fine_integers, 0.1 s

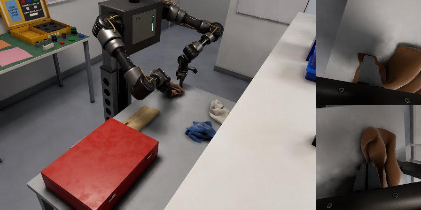R 278 97 17, -3 64 -77, -4 76 64, 2. L 324 201 14, 1 0 -100, 29 -96 0, 0. Base. Camera 1027 -1113 941, -45 66 -60, 80 60 7
27805,9702,1659,747,-29327,-10687,208,32447,20135,1365,31063,4556,98,0,0,0,0

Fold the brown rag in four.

27814,9869,1451,744,-29307,-10691,206,32498,19972,1165,31044,4591,76,0,6,0,2
